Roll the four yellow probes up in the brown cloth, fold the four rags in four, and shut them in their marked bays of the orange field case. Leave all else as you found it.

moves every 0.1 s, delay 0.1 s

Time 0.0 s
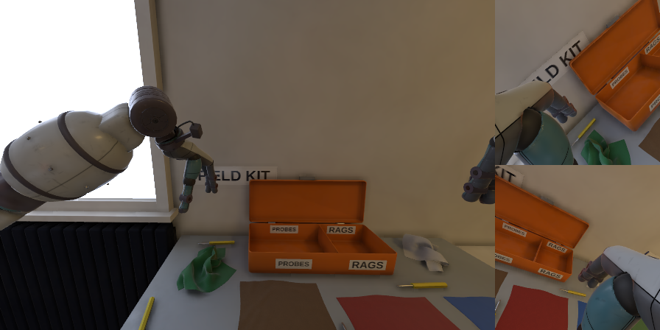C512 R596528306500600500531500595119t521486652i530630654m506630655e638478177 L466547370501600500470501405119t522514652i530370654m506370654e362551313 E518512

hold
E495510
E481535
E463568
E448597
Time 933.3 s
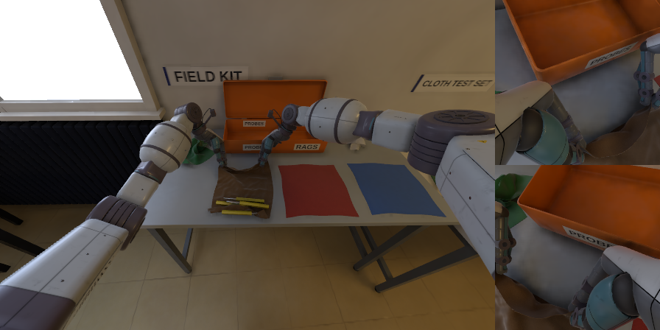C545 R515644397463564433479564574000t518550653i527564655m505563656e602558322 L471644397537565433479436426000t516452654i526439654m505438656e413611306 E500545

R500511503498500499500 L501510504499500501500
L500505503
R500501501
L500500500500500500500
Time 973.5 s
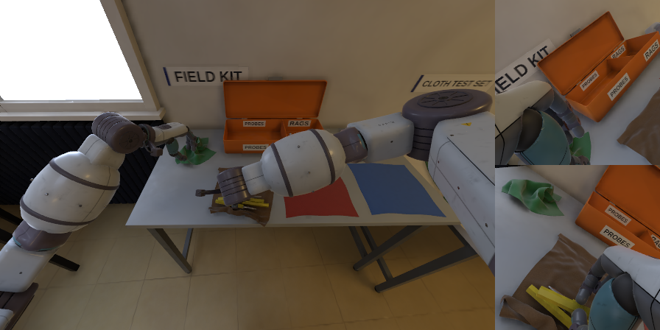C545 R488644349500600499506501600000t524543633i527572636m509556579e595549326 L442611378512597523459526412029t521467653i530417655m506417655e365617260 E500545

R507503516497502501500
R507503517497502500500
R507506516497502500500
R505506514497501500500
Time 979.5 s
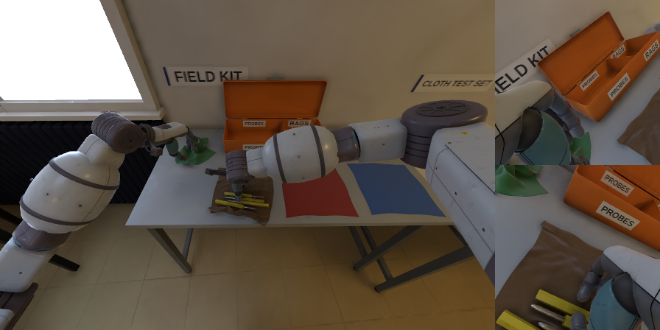C545 R492651359496598483522518596008t524538633i526578635m509554592e597554325 L442611378512597523459526412029t521467653i530417655m506417655e365616260 E500545

R514489494502498499500i500500501
R519493492502498499500i500499500e518491493
R522496491502498500500t500503499i500497499m500500499e520492491
R523498492502498500500t500501501i500498500m499500500
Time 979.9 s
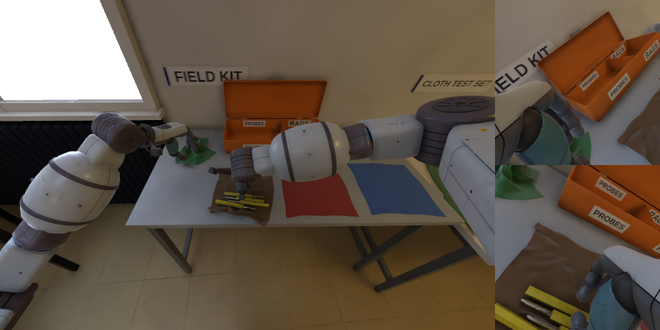C545 R497646357497599485520515597007t524539633i526578636m509555592e602550323 L442611378512597523459526412029t521467653i530417655m506417655e365616260 E500545

R523499491503499499500t501500500i500499500
R522499491503499499500t500502499i500498499m500500499
R522498491502498499500t500502500i500498500m500500501
R523498491502498499500t499500500i500499500m500500501e521494488
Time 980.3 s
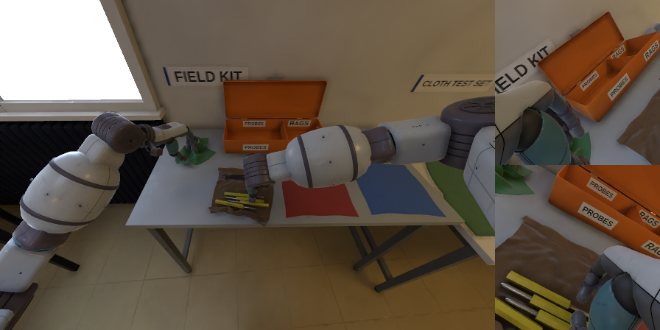C545 R507645353498599490518510598003t524541632i527575635m508555592e613549317 L442611378512597523459526412029t521467653i530417655m506417655e365616260 E500545

R522499491503498500500t500502499i500498499m500500499e521494487
R522500490503498500500t500502500i500497500m500500501
R522502490503498499500t500500501i500499500m500500501
R521504489503498499500t500502500i500498500m500500499
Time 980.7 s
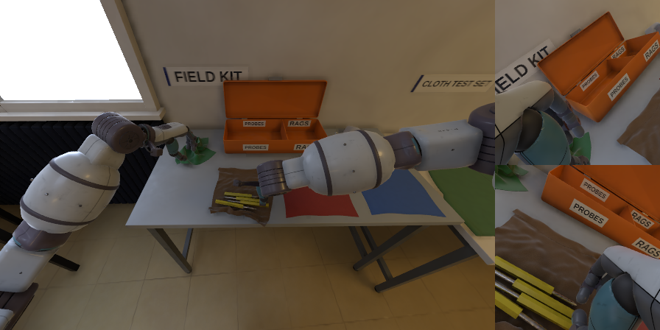C545 R515645350499600493515507599001t524543632i527573634m508555592e620548313 L442611379512597523459526412029t521467653i530417655m506417655e365616260 E500545

R520505488503498499500t500502501i500498501m500499500
R519505488503499500500t500504500i500496500m500500501e517501487
R517504490502499500500t500504500i500496500m500500501
R513503493502499500500t500504500i501495500
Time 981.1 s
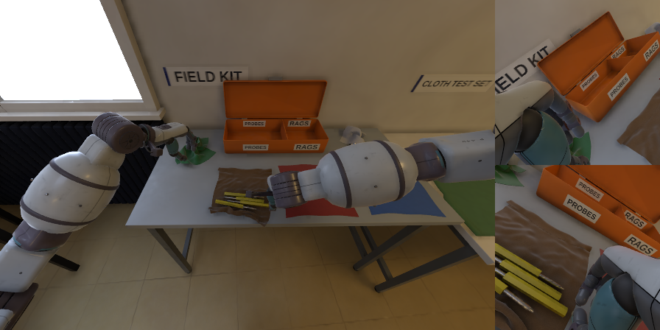C545 R524647345499600499513502599000t524545633i527570635m508554593e629548306 L441611378512597523459526412029t521467653i530417655m506417655e365617260 E500545

R509502495t500504500
R505502496t500504500i500497500
Rt500500499i500499499
Rt500501499i500497499m500500498
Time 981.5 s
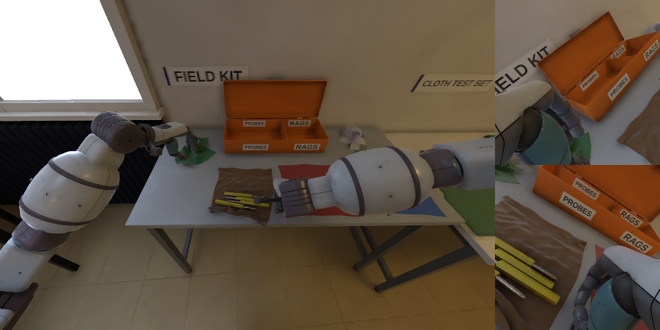C545 R528647343500600500512500599000t524549633i528566636m508554593e632549304 L441610378512597523459526412029t521467653i530417655m506417655e365616260 E500545

Rm500500496
hold
R500502501m500500496
R500504501m500500497
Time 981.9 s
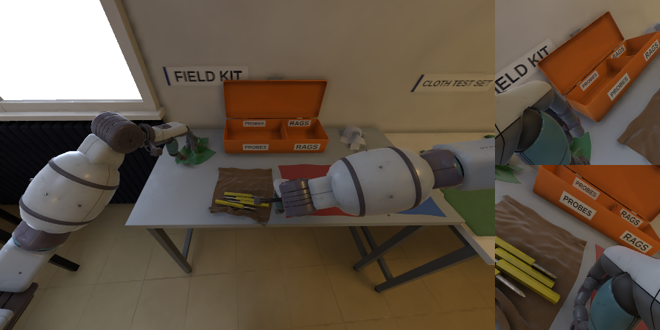C545 R528647343500600500512500599000t524549633i528565636m509554589e632549304 L442610378512597523459526412029t521467653i530417655m506417655e365616260 E500545

R499506501m500500497
R499506501501500499500
R499506501
R499505501
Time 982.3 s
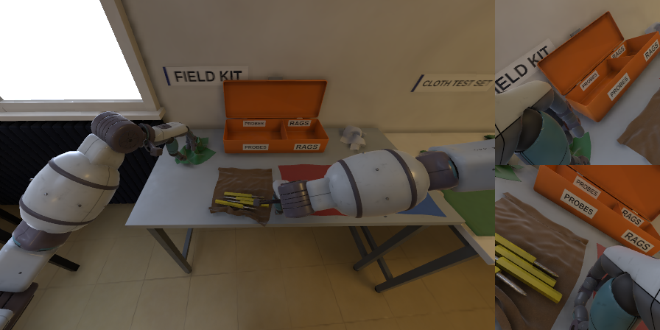C545 R528650344500600500512500599000t524549633i528565636m509554586e631550304 L442610378511597523459526412029t521467653i530417655m506417655e365616260 E500545

R500506501
R500506501
R500506501e498500502
R499506501
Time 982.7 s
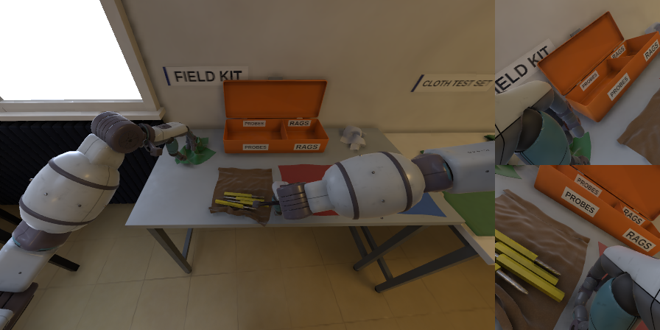C545 R527652344501600500512500599000t524549633i528565636m509554586e630552305 L442610378511597523459526412029t521467653i530417655m506417655e365616260 E500545

R498505501
R497505501
R496503501
R495502501
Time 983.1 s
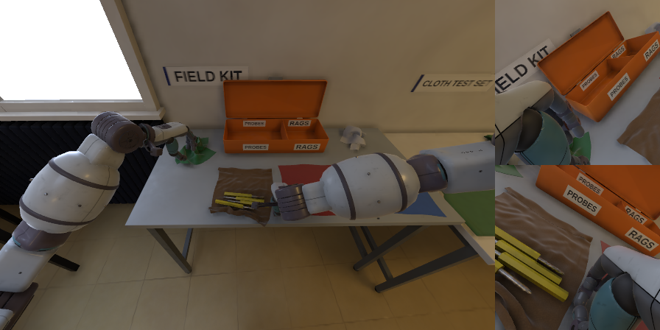C545 R527654344501600500512500599000t524549633i528565636m509554586e629553306 L442610378511597523459526412029t521467653i530417655m506417655e365616260 E500545

R494501501
R494501501
R494500501t501503499i501497498
R494500501t501505498i501495497m500500498
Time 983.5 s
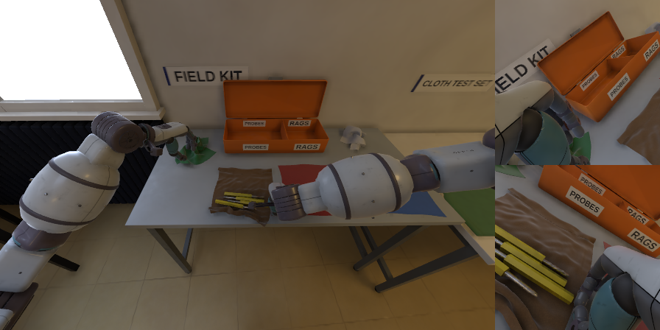C545 R524655345501600500512499599000t524549633i528565635m509554586e626554308 L442610378511597523459526412029t521467653i530417655m506417655e365616260 E500545

R494500501m500500496
R494500500
R493500500i501496498m500500497
R493500501m500501497e493498505
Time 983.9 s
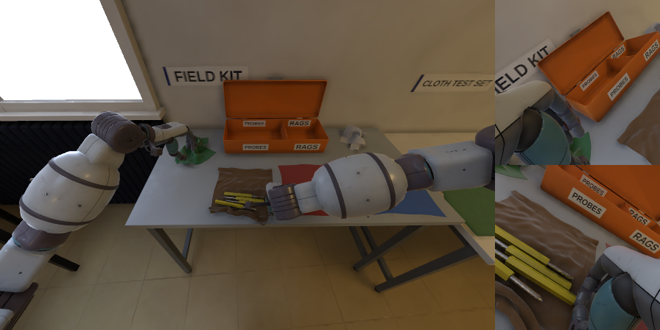C545 R522655345500600500512499599000t524549633i528565635m509554582e625554309 L442610378511597523459526412029t521467653i530417655m506417655e365616260 E500545

R494500501
R496499501m500501498
hold
hold
